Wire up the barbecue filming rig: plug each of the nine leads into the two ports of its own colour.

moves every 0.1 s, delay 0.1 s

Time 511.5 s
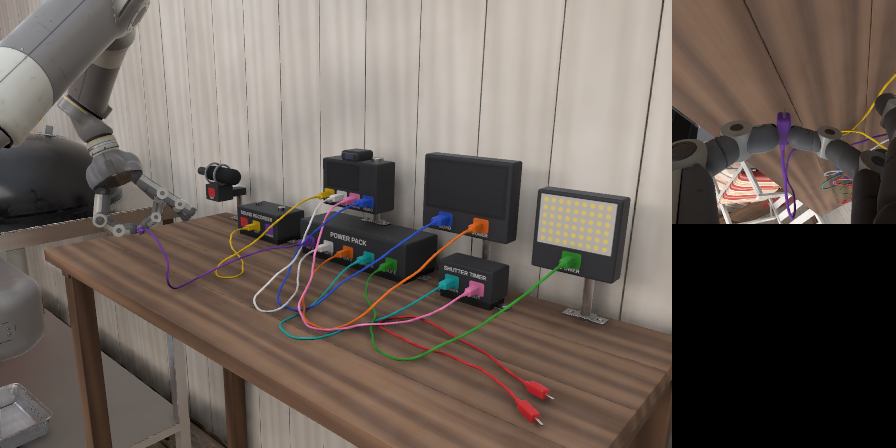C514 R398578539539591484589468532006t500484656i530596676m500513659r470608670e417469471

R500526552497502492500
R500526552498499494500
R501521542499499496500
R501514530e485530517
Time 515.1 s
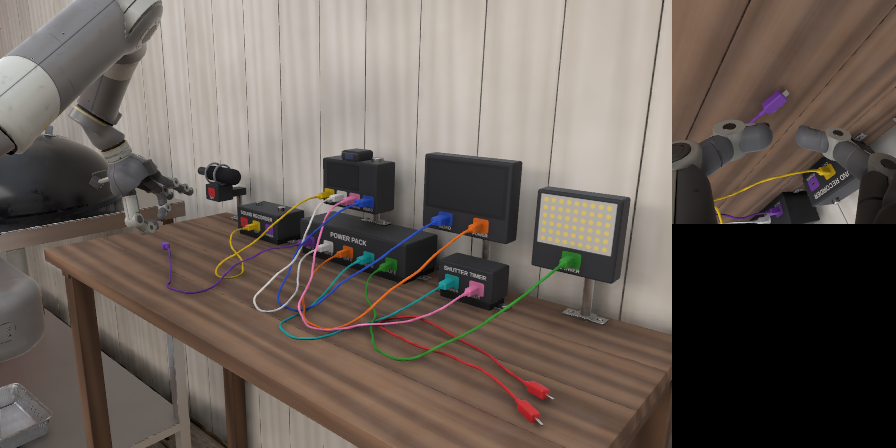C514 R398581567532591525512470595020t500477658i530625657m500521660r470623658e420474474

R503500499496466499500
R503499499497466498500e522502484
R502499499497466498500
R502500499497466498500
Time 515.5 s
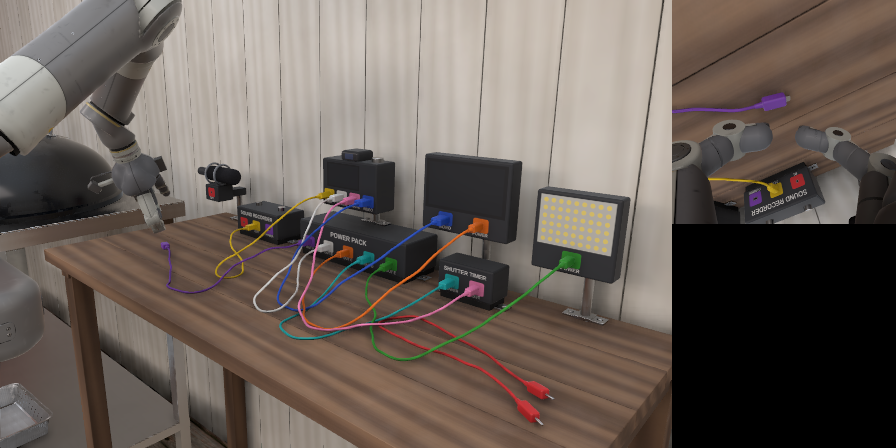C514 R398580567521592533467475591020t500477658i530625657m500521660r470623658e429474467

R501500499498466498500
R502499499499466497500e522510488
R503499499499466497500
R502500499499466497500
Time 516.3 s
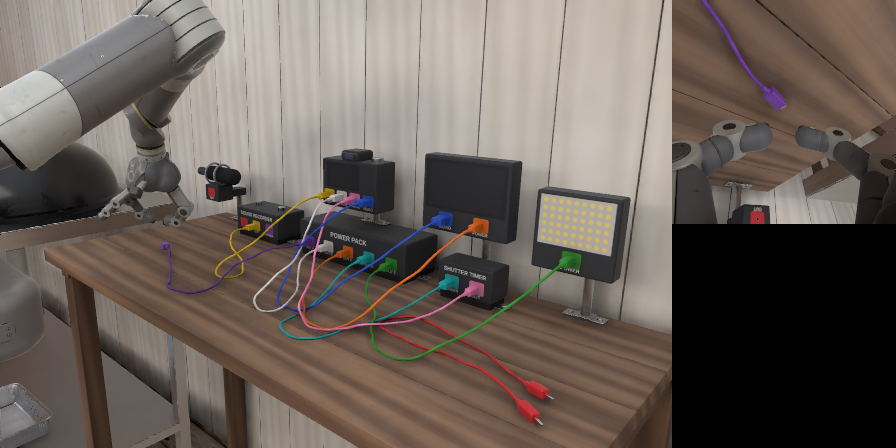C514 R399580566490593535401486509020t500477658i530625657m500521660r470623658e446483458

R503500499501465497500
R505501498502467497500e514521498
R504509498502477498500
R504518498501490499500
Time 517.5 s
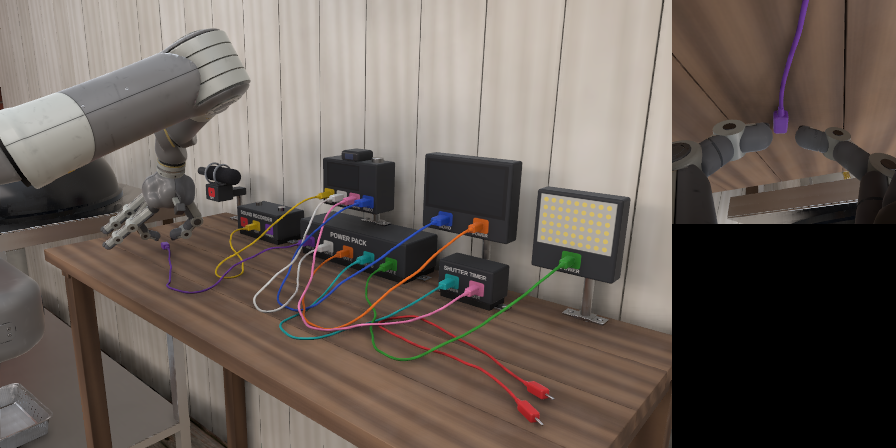C514 R402590565477593529411492454020t500477658i530625657m500521660r470623658e454497458

R500513500
R500509500
hold
R500501499
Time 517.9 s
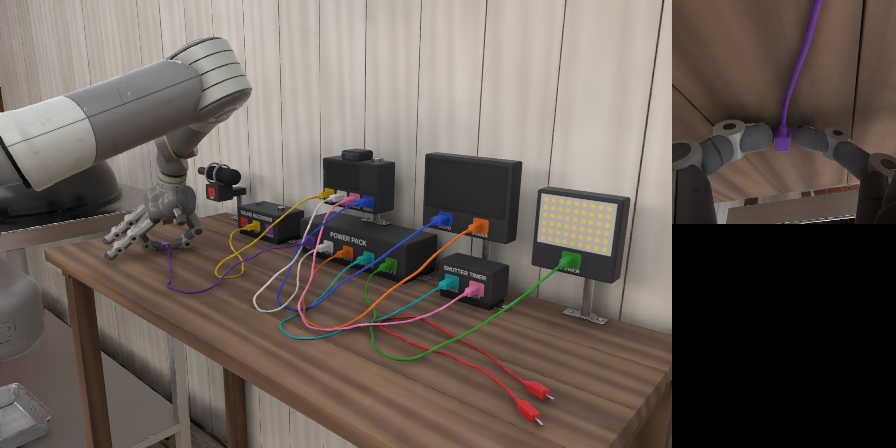C514 R402595565477593529411492454020t500477658i530625657m500521660r470623658e455500459

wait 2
R500501500t500504500m500495500
R499501501
Rm500495500
Rt500503500m500495500
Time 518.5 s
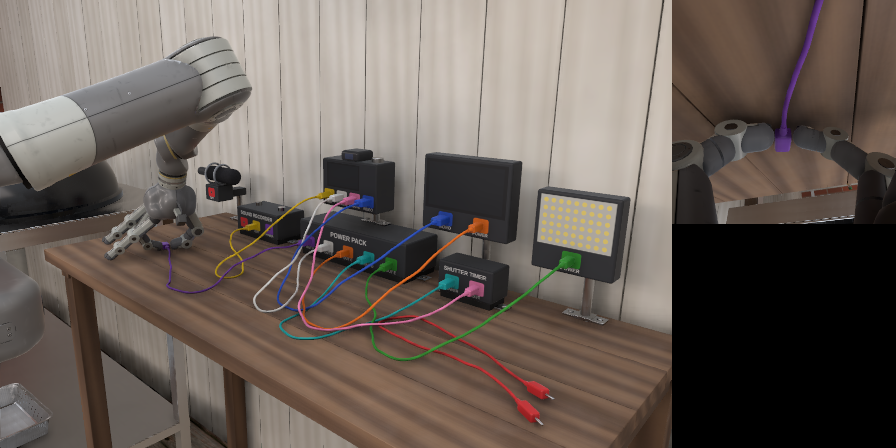C514 R402595565477593529411492454015t500480657i530625657m500517660r470623658e455500459

Rt500507496i500497502m500485492r500499500
R500501500t500517490i500494505m500472480r500496503
Rt500524483i500493506m500463468r500493506
Rt500521486i500492506m500468475r500492506
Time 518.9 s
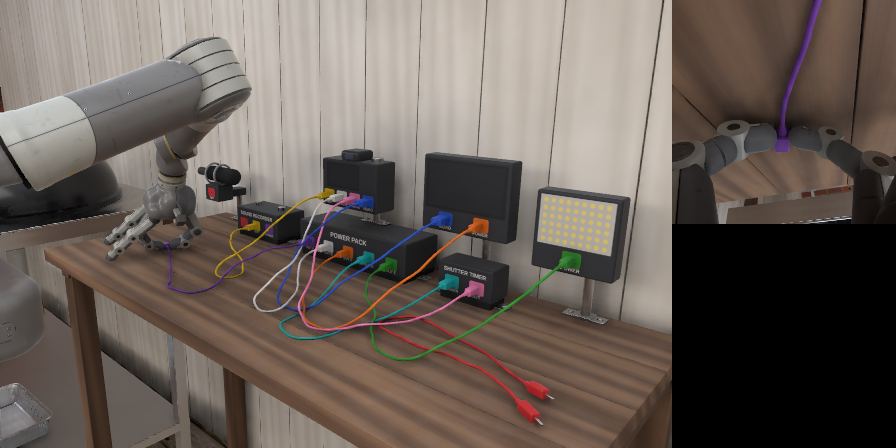C514 R402595565477593529411492454010t500481657i530622659m500514659r470619662e455500459

Rt500519488i500492506m500470479r500490507
R500499500t500516491i500492506m500474484r500491506
R501496500i500492506m500473483r500492505
R501490500t500519488i500492505m500470479e501498498
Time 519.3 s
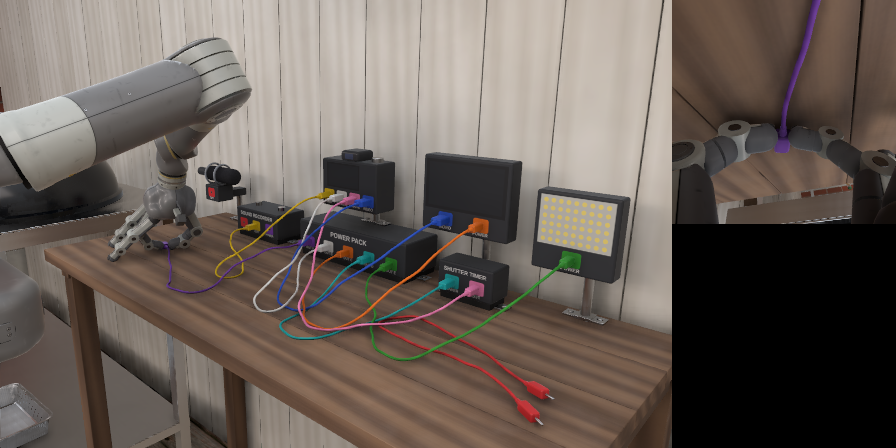C514 R401595565477593528411492454009t500482657i530617663m500514659r470608670e455500459

R500482500t500521486i500492505m500467475
R499477500t500519489i500492505m500470480r500496502
R499484500t500516491i500492505m500475484r500494503
R500494501t500512493i500492505m500479488
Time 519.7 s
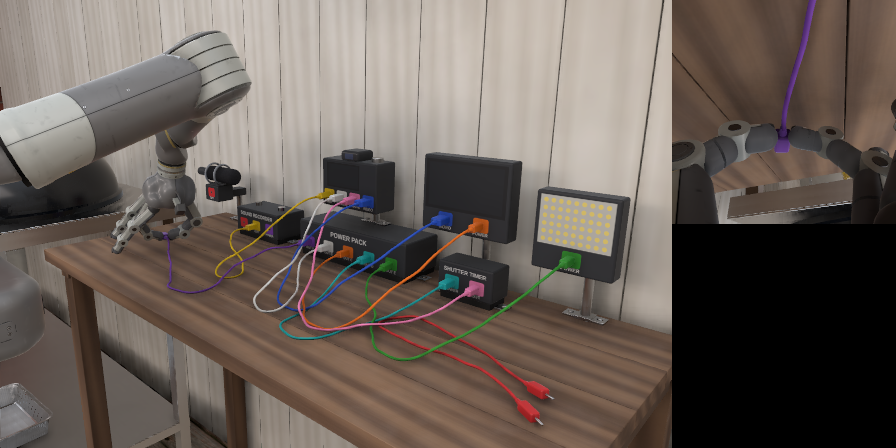C514 R402589565477593529411492454009t500482657i530608669m500514659r470604673e455497458

Rt500511494i500491504m500481489
Ri500493503r500498501
hold
Ri500518490r500516490
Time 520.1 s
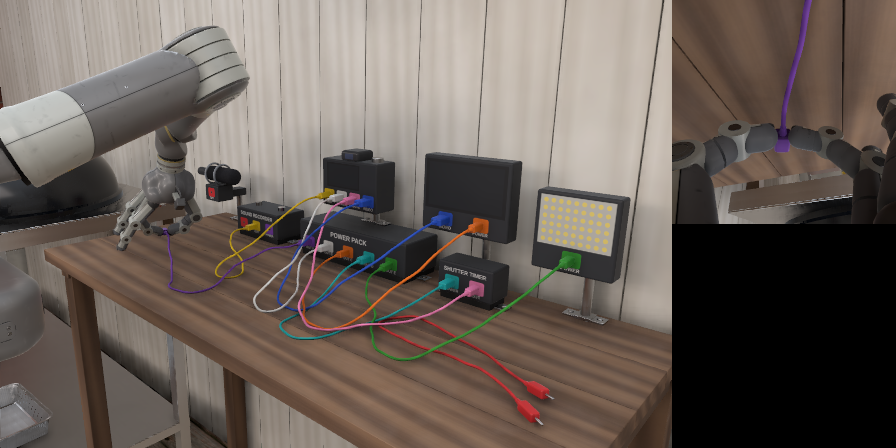C514 R402586565477593529411492454009t500482657i530596676m500514660r470598675e454496457

Ri500524485r500523484
R500500499i500524484r500522484
Ri500517487r500516487
hold
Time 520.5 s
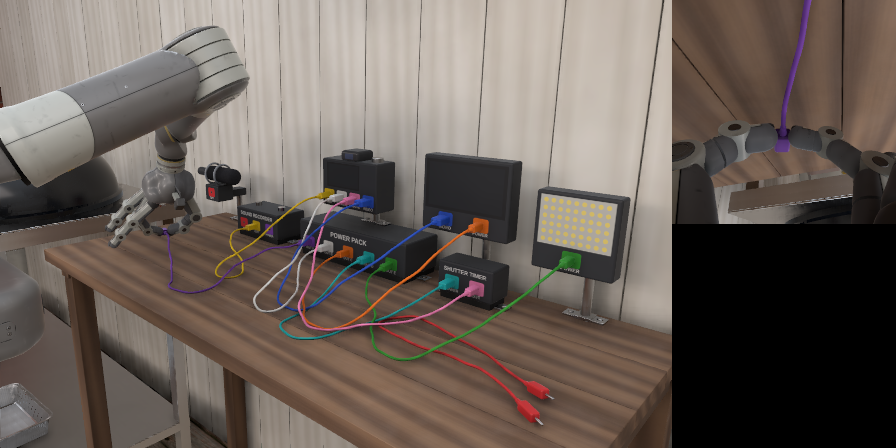C514 R401586565477593529411492454009t500482657i530617663m500514660r470617663e454496457

hold
hold
hold
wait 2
R509493497500502500500
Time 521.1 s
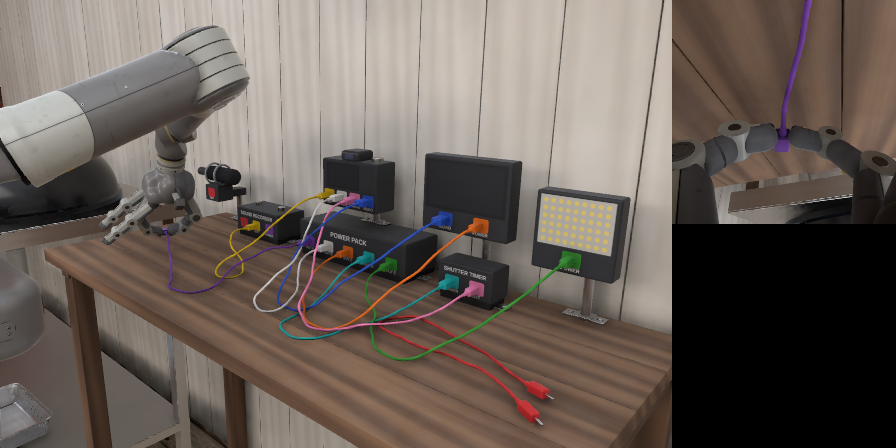C514 R402586565477593529411492454009t500482657i530626656m500514660r470626656e454496457

R519486494500507500500
R527484492501519500500
R530487491502530500500e500476477
R531492491502534500500e496475479
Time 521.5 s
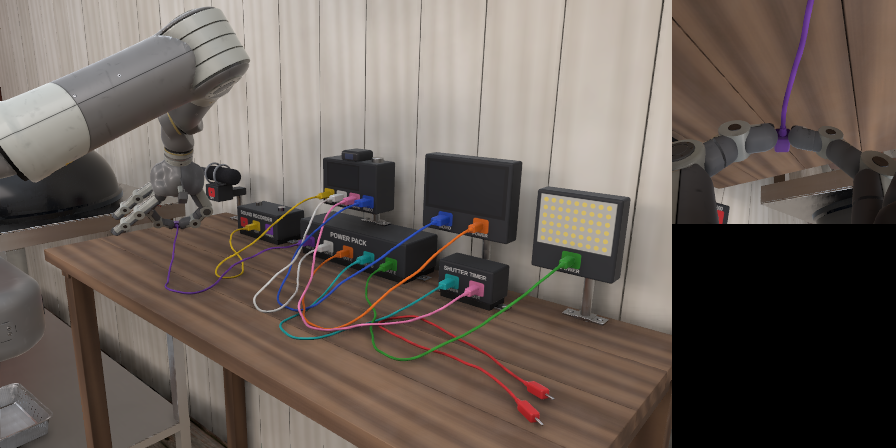C514 R409582563482593532406492468009t500482657i530626656m500514660r470626656e455491452

R532496492502535500500e492475485
R533500493502535499500e488476492
R533504493501535499500e486479499
R533505495501535499500e485483505
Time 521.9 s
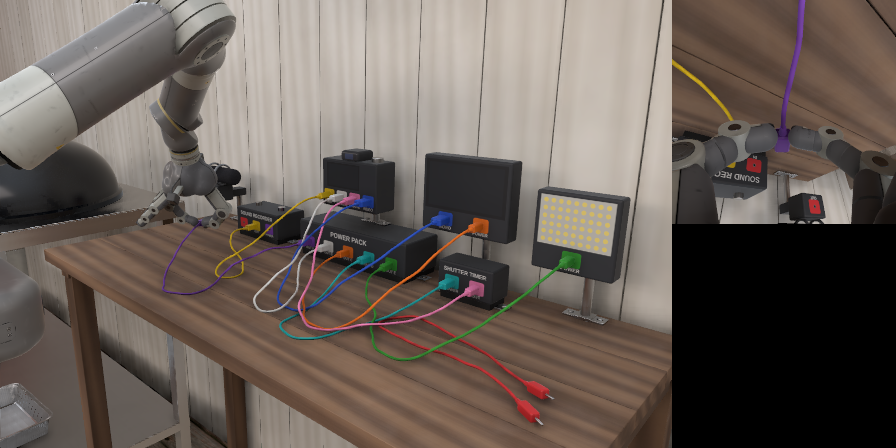C514 R426580559505592540404493527009t500482657i530626656m500514660r470626656e452480445

R534507498501534498500e486489510
R536513506501525499500
R536519515501514499500
R530517518500506499500
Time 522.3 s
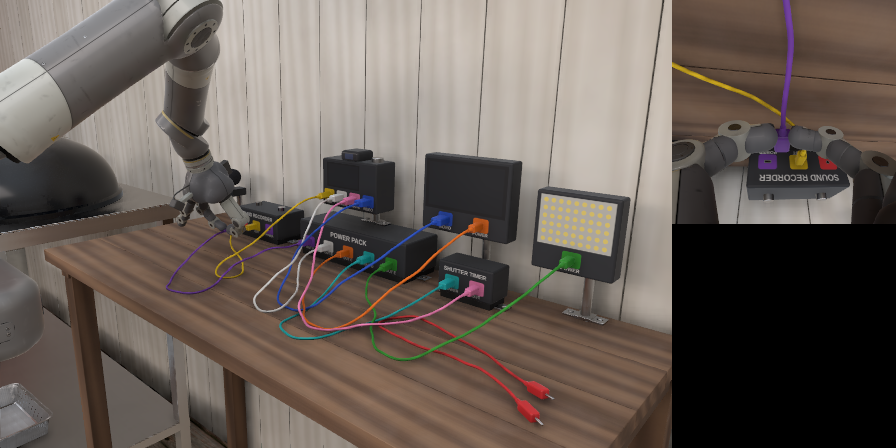C514 R439583559521591536423493563009t500482657i530626655m500514660r470626656e448477448

R519509516
R508502510
hold
R500500500
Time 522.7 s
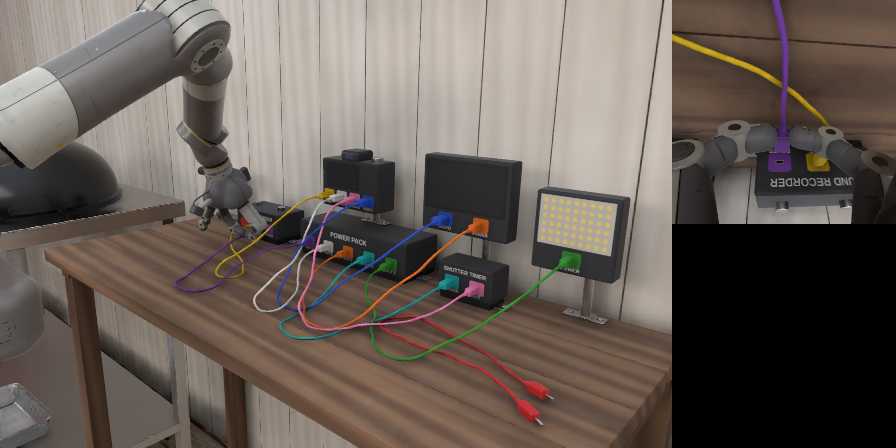C514 R449588566524591535426494567009t500482657i530626655m500514660r470626656e449483454

hold
hold
R501500501
R507500507500501500500
R512500513500501499500
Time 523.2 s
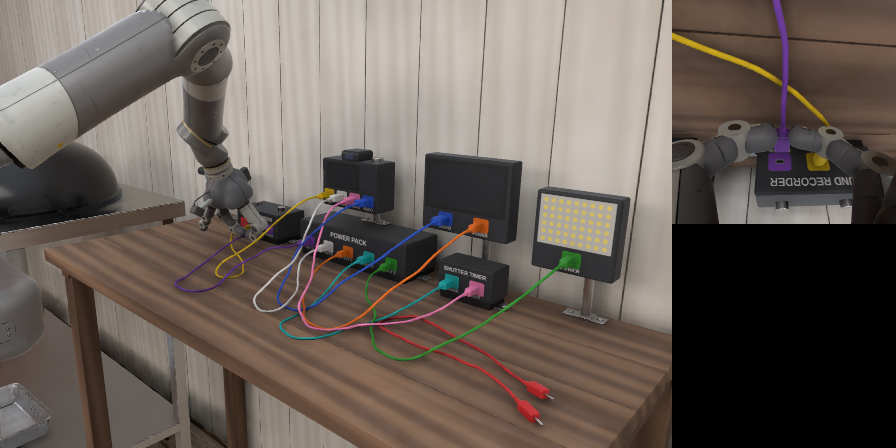C514 R450588566524591535426494567009t500482657i530626655m500514660r470626656e449483454

R511500513e502510507
R508500508
R505499504
R502500503
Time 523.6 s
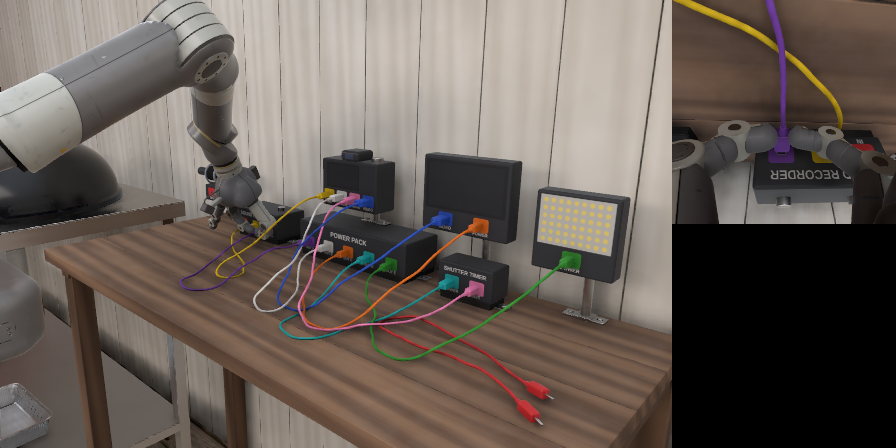C514 R454588571525591534426495568009t500482657i530626655m500514660r470626656e449486457

R501500502
hold
hold
hold
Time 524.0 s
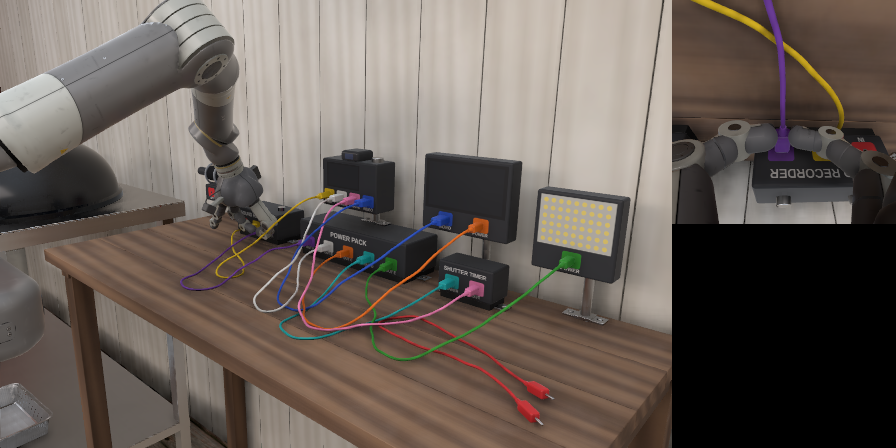C514 R455588571525590535426495567009t500482657i530626655m500514660r470626656e449487457

R501499500
R502499500
R502499501
R502500502
R502500502
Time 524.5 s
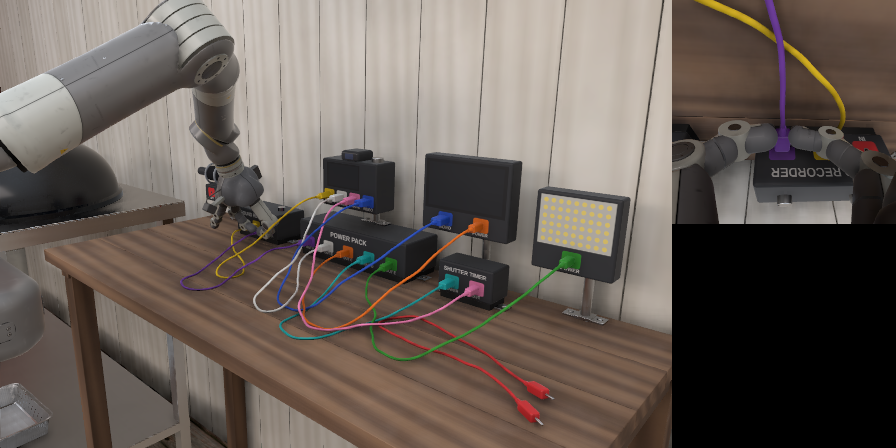C514 R455588571525590535426495567009t500482657i530626655m500514660r470626656e449487457

R502500502
hold
hold
R502500502
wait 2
R502500503
